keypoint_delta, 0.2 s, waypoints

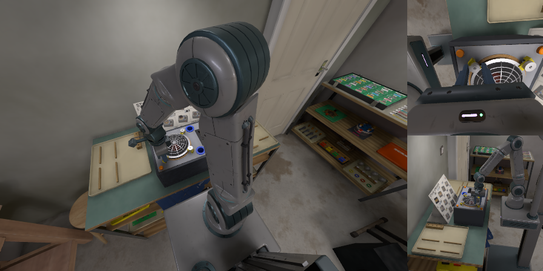R -184 549 331, 0 100 -1, -45 1 89, 29. Base. Camera 1599, 0 77 64, 100 0 0

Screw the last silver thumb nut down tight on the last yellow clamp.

R501498500502499496498499504 B500500500
